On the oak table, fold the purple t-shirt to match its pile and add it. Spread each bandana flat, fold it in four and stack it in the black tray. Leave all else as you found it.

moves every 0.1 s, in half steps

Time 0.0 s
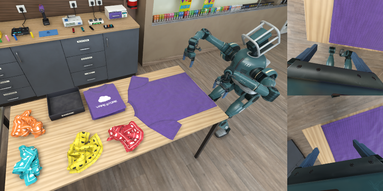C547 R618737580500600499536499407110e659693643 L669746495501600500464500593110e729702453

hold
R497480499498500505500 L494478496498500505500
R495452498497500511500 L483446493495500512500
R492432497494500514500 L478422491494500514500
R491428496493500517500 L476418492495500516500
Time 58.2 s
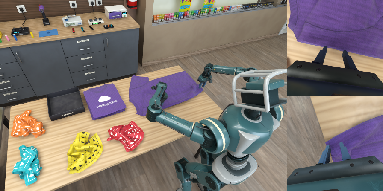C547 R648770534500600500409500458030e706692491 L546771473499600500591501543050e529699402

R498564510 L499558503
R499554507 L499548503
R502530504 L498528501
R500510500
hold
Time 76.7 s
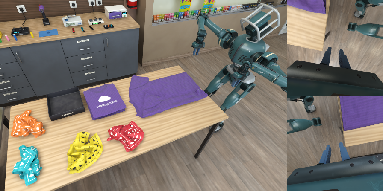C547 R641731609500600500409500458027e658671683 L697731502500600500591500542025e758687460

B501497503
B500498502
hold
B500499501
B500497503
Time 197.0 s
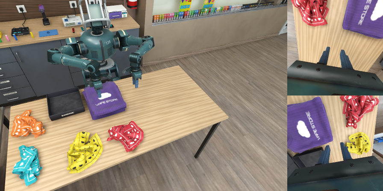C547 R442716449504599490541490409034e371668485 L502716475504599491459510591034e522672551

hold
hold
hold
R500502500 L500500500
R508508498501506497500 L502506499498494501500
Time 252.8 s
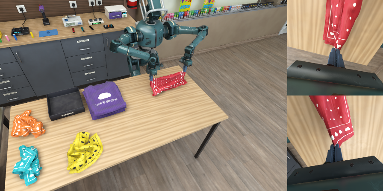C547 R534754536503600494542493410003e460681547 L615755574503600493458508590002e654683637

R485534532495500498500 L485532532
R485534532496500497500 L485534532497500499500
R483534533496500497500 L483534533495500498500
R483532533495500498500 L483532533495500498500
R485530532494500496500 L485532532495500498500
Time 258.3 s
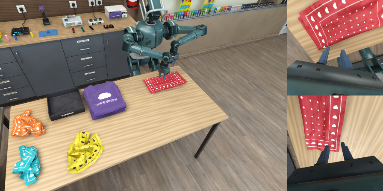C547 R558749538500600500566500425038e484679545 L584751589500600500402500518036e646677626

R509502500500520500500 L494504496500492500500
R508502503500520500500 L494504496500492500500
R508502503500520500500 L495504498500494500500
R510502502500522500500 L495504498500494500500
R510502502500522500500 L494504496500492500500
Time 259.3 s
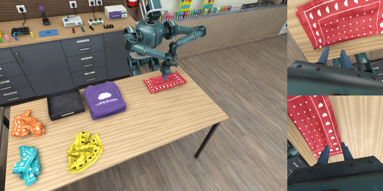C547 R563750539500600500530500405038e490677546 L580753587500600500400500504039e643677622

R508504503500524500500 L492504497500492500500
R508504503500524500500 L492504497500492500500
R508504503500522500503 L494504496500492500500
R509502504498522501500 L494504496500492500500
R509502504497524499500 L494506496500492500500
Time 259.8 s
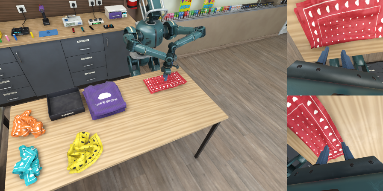C547 R565751540500600500508500400041e492677546 L578754586500600500400500496039e641678620

R510502502499524498500 L494506496500494500500
R508504503500524500500 L494504496500494500500
R509504504500524500500 L494504496500492500500
R509504504500522500500 L494504496500492500500
R508504503500522500500 L494504496500492500500
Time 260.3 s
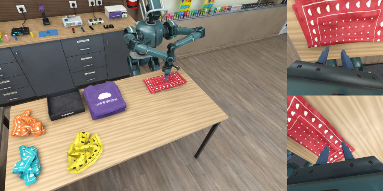C547 R568752541500600500486500401041e495677546 L577755586500600501401500489039e640678618

R508506503500524500500 L494504496498492501500
R508504503500524500500 L492504497498492501500
R507504505500522500500 L492504497500492500500
R507504505500522500500 L494504496500492500500e493492495
R508506503500522500500 L494504496500494500500e493492495
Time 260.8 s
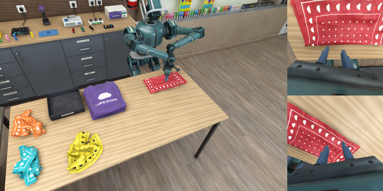C547 R570754542500600500464500407041e497677547 L575757585500600500402500482039e638678617

R508506503499522498500 L494504496500494500500
R506506504500522500500 L494504496500492500500
R506506504500520500500 L495504498500492500500
R509506504500520500500 L495504498500494500500
R506506504500522500500 L494504496500494500500
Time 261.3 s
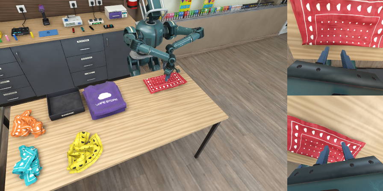C547 R572755543500600500446500416041e500677548 L573758584500600500403500476039e637678615

R506506504500522500500 L494504496500492500500
R506506504500520500500 L494504496500492500500
R506506504500518500500 L496504497500494500500
R506506504500518500500 L496504497500494500500
R508506503500520500500e510492506 L494504496500494500500
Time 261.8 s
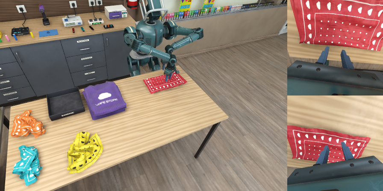C547 R574757544500600501431500427041e502678548 L572759583500600500405500469039e635678613

R509508504497526499500 L492504497500492500500
R510510506497532499500 L491504496500490500500
R510512506500532500500 L491506496500488500500
R509512504500530500500 L491506496500490500500
R508510507500528500500 L492506497500492500500
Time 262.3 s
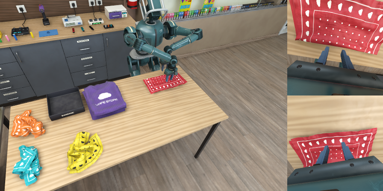C547 R576760545500600500414500450041e506677549 L569760582500600500408500461039e633679611

R508508507500524500500 L492504497500492500500
R504506503500514500500
hold
R500500500
hold
R503502501 L499502498
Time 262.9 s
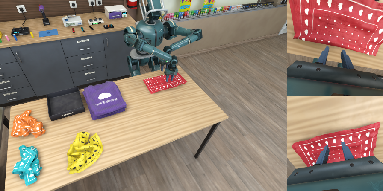C547 R577761546500600500409500458041e507677550 L569761582500600500409500458039e632679610

R505512502 L494512496
R506524504 L488524495
R508532503 L485534492
R508538503 L483540493
R506542504 L486544494
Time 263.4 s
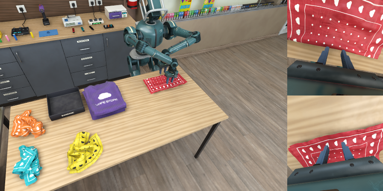C547 R579769547500600500410500457041e510681550 L565769580501600500409501458039e629684607

R505544502 L491544496
R503544501 L496544497e493520490
R500540500 L500542500e494518492
R500534500 L500536500e497520495
R500530500 L498532501e495518494
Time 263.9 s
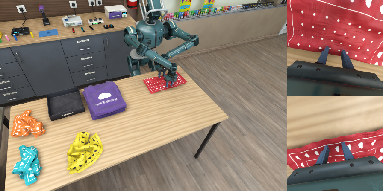C547 R580780547500600500409500458041e513688550 L564780580501600500409501458039e626690604

R500518500 L500518500
R500506500500500500497 L500506500
R500506500500500500496 L500506500501498502500
R500506500500500500509
R497506499 L500506500500500500500
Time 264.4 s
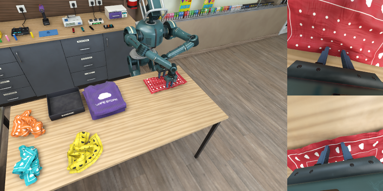C547 R580780547501600500409501457037e513689550 L564781579500600500410500457039e626691603

R497506499501500502500
hold
hold
R498506501501500502497 L500506500501500502497
hold
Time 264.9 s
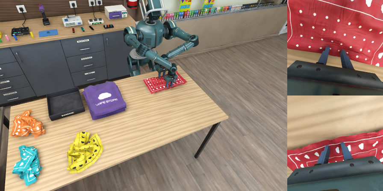C547 R580780547500600500409500457036e513689550 L564781579500600500409500458036e626691603

L500506500500500500500
R497506499
R497506499500500500496 L500506500500500500496
hold
hold
hold
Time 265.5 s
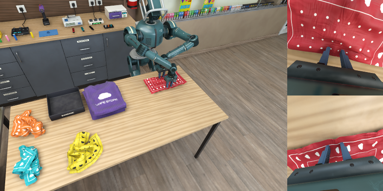C547 R580780547501600500409501458033e513689550 L564781579500600500409500458033e626691603

R498506501501500502496 L501506502500500500496
hold
hold
hold
R497506499501500502496 L501506502501500502496
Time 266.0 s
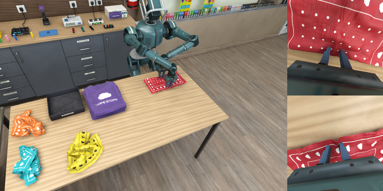C547 R580780547501600500409500458026e513689550 L564781579500600499409500458026e626691603

hold
hold
L500506500
R498506501500500500496 L500506500502500499496
hold
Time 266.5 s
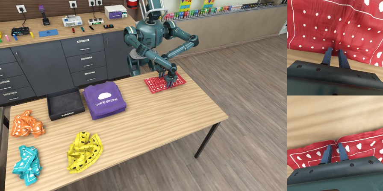C547 R580780547501600500409501458022e513689550 L564781579500600500409500458022e626691603

R497506499501500502500
hold
R498506501501500502496 L500506500500500500495
hold
hold
hold
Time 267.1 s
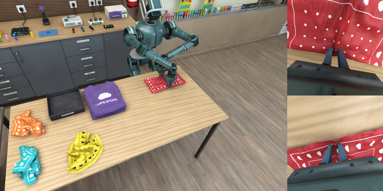C547 R580780547500600500409500458019e513689550 L564781579500600500409500458018e626691603

R497506499500500500495 L501506502500500500496
hold
hold
hold
R499506498501500502496 L501506502501500502496
hold
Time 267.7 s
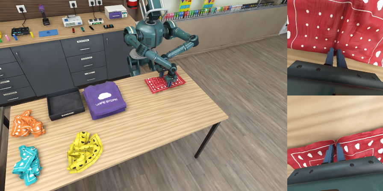C547 R580780547501600500409500458011e513689550 L564781579500600500409500458011e626691603

hold
hold
R498506501500500500497 L500506500502500499497
hold
L500506500
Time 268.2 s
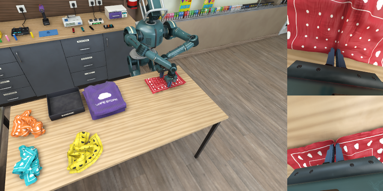C547 R580780547501600500409500458006e513689550 L564781579500600500409500458007e626691603

R500506500
R500506500501500502497 L500506500500500500497
hold
R500506500500498500504 L500506500500500500504
hold
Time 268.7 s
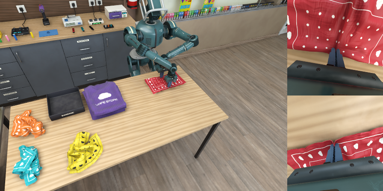C547 R580780547500600499409500458003e513689550 L564781579501600500409501458003e626691603

R498506501500500500495 L501506502500500500495
hold
hold
hold
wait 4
R500496500 L500496500
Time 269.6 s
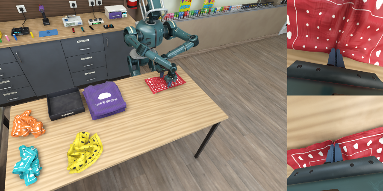C547 R580780547500600499409500458002e513689550 L564781580501600500409500458002e626691603

R500486500 L500486500
R500478500 L500478500
R499474503 L501476502
R500474500 L500476500
R500476500 L500476500
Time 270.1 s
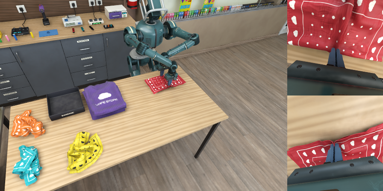C547 R580774547500600499409500458002e512686550 L564775579500600500409500458002e627688604

R500476500 L500476500
R500478500 L500478500
R500488500 L502486499
R500496500
hold
hold
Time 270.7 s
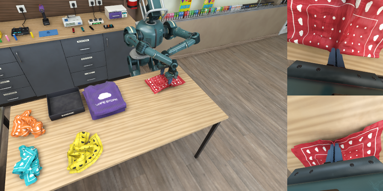C547 R580770547500600500409500458002e511683550 L565771579500600500409500458002e628686605

R498506505505500502500 L498506501497500499500
R497510511509500504500 L498512501
R496514513512500505500 L500514500495500498500
R494516514512500505500 L500516500492500497500
R492516515513500507500 L500516500491500496500e490498494
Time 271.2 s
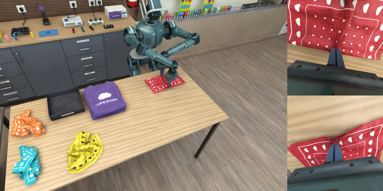C547 R579773550497600507409500458002e512687549 L564774580502600496409500458002e627687604

R491516518514500506500 L500518500491500496500e487496493
R493516517514500506500 L500516500492500497500
R493516517513500507500 L500516500494500496500
R494514514512500505500 L500514500494500496500
R495512512509500504540 L500512500495500498500
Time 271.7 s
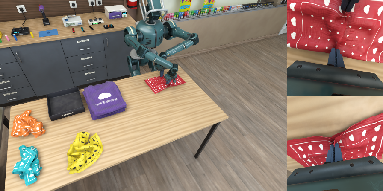C547 R577777554491598520410500457002e513692549 L564778580505599489409500458002e624687603

R496506506505500502540 L500508500497500499500
R500502504503500501540
R500500500500500500532
hold
hold
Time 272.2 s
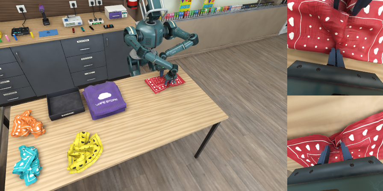C547 R576778555490597522410500457040e513693549 L564779580506599487409500458002e624688603

hold
hold
R500498500500500500508
R500486500
R502474499500500500507
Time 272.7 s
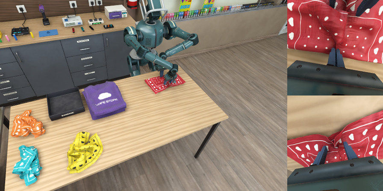C547 R576777555490597522410500457053e513693549 L564779580506599488409500458002e624688603

R504466494
R503466489497500499500
R507472483495500498500
R510478479495500498500
R507488487
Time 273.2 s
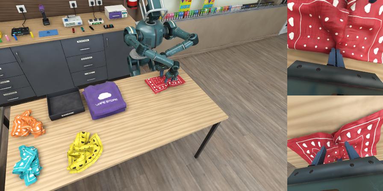C547 R578769552491598519410500457060e512688550 L564779580506599487409500458002e624688603

hold
R500500500
hold
L500500500500500500528
hold
hold
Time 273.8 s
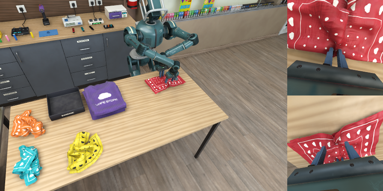C547 R578768551491598519410500457060e513688550 L564779580506599487409500458019e624688603

hold
hold
hold
R499498498499500498500 L500496500
R493488499498494496500 L501480502503500501500
R487478500495486496500 L505464504
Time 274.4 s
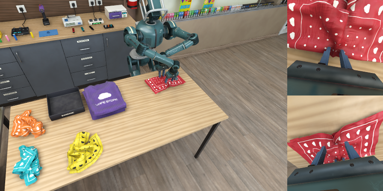C547 R577767551492598518410500456060e511687549 L565777580505599488409500458030e625687603

R482472500493480495500 L505460506504506500500
R479472502492478493500 L506466508504512500500
R474474502491476491500 L509470509504520500500
R473478505492476493500e465466498 L514474509504526500500
R470484507495474494500 L517476511504530498500
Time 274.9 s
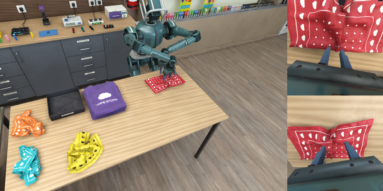C547 R571760552496600509422502438060e503679548 L567768582504600491404501471030e629681607

R463490508498470496500 L519476515504532498500e517478520
R457494509498468496500 L521476514504534498500
R454494510496466497500 L524478517504536498500
R449494515497466499500 L527482518503538496500
R448496518499466498500 L527484518504536498500
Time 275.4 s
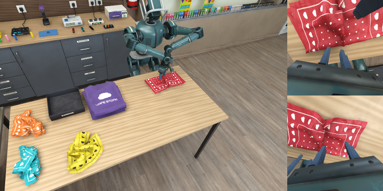C547 R559758554497600504444502417060e491675547 L573762586503600493400503504030e635677614

R455498514499472498500 L523488513504530498500
R467498510499478498500 L519494511502522499500
R471498510499482498500 L516496510502520499500
R471498510500484500500 L516496510502518499500
R471500510498482501500 L515496508501518497500
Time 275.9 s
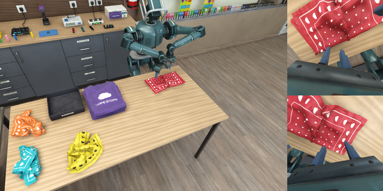C547 R549757558498600503464502407060e481674546 L578760589502600495404503527030e640676620

R473500509497482499500 L515498508501518497500
R473498509499482498500 L514498509502520499500
R473498509499480498500 L514498511502522499500
R466500513499474498500 L522498511501526497500e515496521
R460500514499468498494 L528496515501534497503e517492529
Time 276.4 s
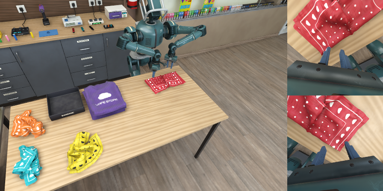C547 R541757560500600501483500401060e473674547 L583759592502600495411504546030e644676624

R460500514497466499500 L529496517501536497500
R464500514497466499490e468494508 L531498516501536497500
R468502512497468499500 L531498516501534497500
R471502510497470499495 L529498517502532499500
R473502509498472501500 L528498515502532499500
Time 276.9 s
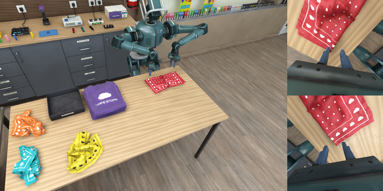C547 R532757564501600498514498401044e463673549 L591758597502600495431505573033e650676634

R475502508496472502496 L527500513501530497503
R478504509497474499500 L526500511501528497500
R481504507497476499496 L526498511501526497500
R483504506498478501500 L524498512501524497500
R487502505498480501500 L519500511500520500500
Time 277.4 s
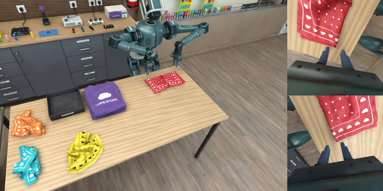C547 R526758566502600495538495408036e457675550 L598758600503600495453505588036e654678643

R493502504 L510502506500512500500
R496500502500496500500
R500500500 L502500499
hold
hold
hold
